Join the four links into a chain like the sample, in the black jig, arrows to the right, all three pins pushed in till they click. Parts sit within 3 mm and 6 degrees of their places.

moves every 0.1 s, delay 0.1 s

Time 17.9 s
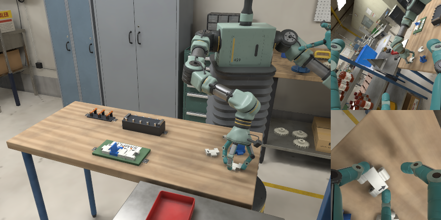C525 R568664469483594471402483504062t500460646i533519646m466520646e531593537 L659565543414512450457537582142t500582647i571459647m429459647e722625584

R499499501t500509499i488493498m511493498
Rt500514497i482490495m517490495
Ri487492496m514491496
Rt500511498i494497499m509490497
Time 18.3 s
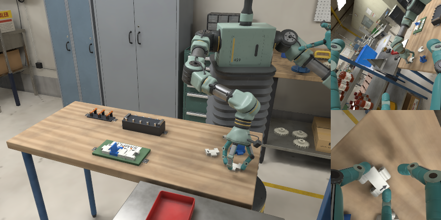C525 R568664469483594471402483504052t500462647i524514644m470520646e531593537 L659565543414512450457537582142t500582647i571459647m429459647e722625584

Rt500514497i496497499m511485496
Rt500514496i496498499m511484495
Rt500512496i498499499m510484495
Rt500509498i502501501m507485497
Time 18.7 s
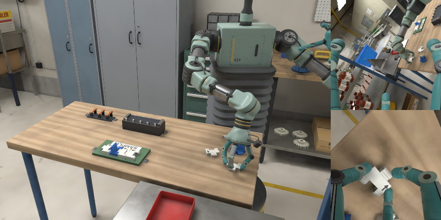C525 R568664469483594471402483504043t500464646i516509642m472522646e531593537 L659565543414512450457537582142t500582647i571459647m429459647e722625584

Rt500507498i506503502m504487498
Rt500507498i506504502m503488498
Rt500507498i505503502
Rt500510498i499500500m508488497
